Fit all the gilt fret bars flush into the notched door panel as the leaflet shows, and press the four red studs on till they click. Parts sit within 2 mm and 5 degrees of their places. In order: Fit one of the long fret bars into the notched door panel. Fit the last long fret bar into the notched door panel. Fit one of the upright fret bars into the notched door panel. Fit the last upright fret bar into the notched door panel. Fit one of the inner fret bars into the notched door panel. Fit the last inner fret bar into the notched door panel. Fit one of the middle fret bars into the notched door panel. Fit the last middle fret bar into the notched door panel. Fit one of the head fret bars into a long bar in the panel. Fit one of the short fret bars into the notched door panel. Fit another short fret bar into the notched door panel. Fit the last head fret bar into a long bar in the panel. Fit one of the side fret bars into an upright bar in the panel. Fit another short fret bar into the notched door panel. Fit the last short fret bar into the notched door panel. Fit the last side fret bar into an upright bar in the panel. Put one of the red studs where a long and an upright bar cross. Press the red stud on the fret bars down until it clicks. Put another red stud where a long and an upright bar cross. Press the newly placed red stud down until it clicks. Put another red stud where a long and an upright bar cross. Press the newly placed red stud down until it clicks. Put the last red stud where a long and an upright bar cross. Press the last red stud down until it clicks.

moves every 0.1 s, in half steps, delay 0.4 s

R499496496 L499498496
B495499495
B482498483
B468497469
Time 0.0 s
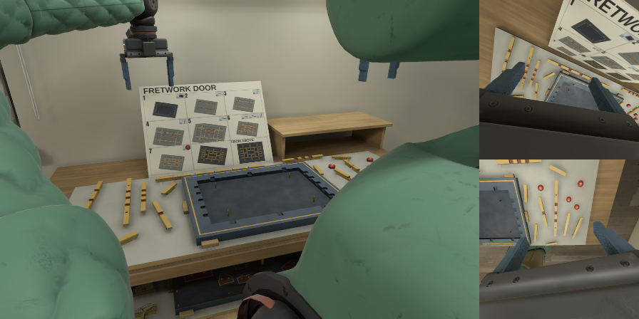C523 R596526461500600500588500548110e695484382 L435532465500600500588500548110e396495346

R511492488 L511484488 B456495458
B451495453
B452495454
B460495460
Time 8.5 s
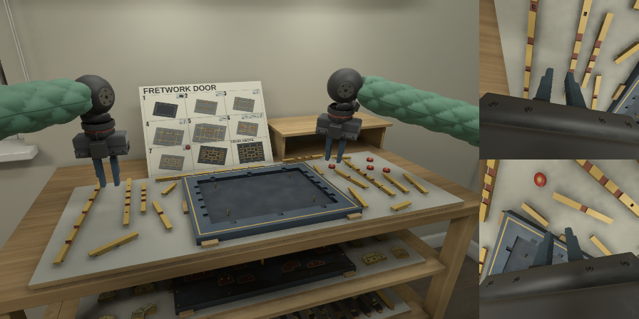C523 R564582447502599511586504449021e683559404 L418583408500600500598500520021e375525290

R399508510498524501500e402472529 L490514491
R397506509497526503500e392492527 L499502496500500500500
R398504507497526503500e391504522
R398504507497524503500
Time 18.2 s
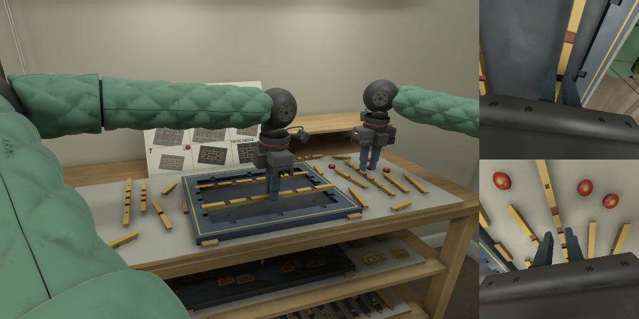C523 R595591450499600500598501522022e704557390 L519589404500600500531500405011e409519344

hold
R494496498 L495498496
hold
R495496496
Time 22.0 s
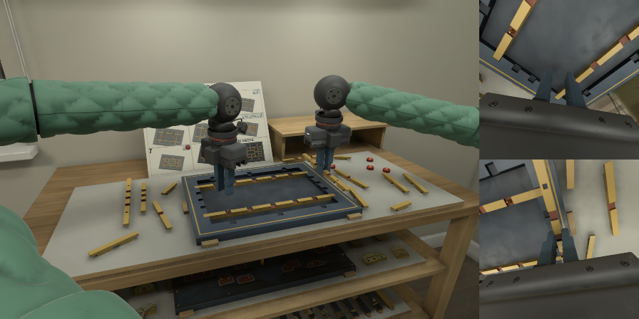C523 R555586434501600500597499525011e675556408 L488586408500600500574500432021e393520325

L424496509500462500500e483512474
L422496508500464500500e484514477
L424496509501464502500e487510480
L422498508501464502500e489506480
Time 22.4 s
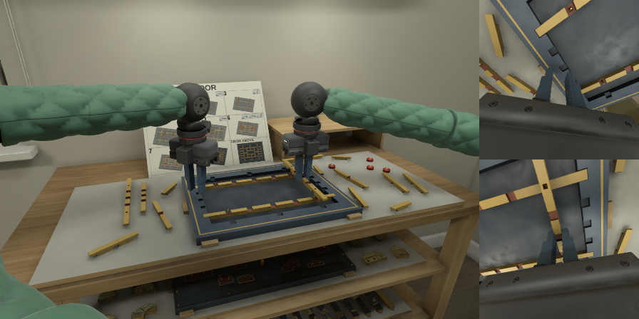C523 R541590429500600500597500526011e664558412 L470587411500600500589500455021e387521316

L424496509500464500500
L424496509500464500500
L424498509500464500500
L431498509500464500500
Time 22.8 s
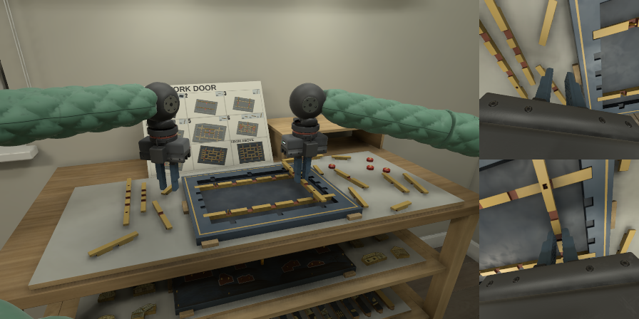C523 R541590429500600500596500527011e664558413 L453587413500600500598500483021e383522307

L444506506499468502500e498506499
L459526505501474502500e501506504
L479528502502482501500e501516511
L492514500e501516511
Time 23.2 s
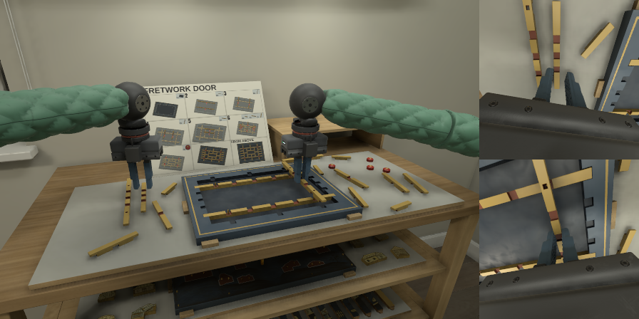C523 R541590429500600500596500527011e664558413 L435587415501600500600499510021e379524301

Le504504514
hold
L502496499
hold
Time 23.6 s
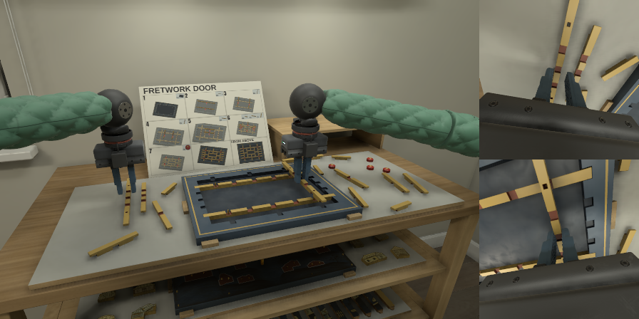C523 R541590429500600500596500527011e664558413 L426591416500600500595500530021e378526299

hold
R504498499 L504496499
hold
hold
hold
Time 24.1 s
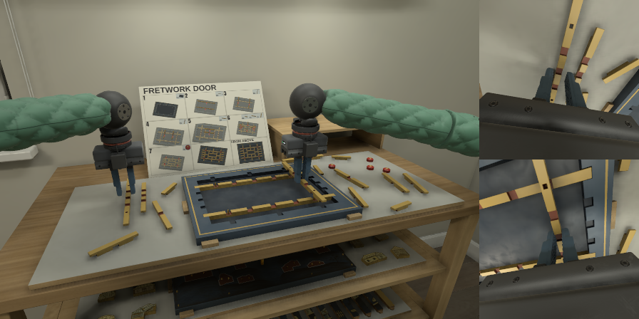C523 R541590429500600500596500527011e664558413 L425592416500600500595500530021e378526299

R502504501 L502508499499500502500
R504510501502498501500 L501520498
R504512499 L502524499
R502510499 L502518499
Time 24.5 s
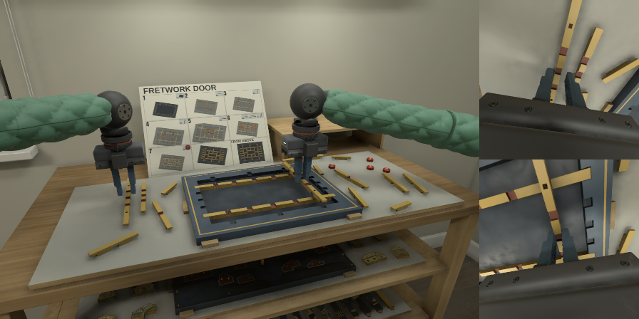C523 R541590429500600500596500527011e664558412 L426592416500600500595500530021e378526299

R501510498 L502508499
R501510498
R502510499
R502510499
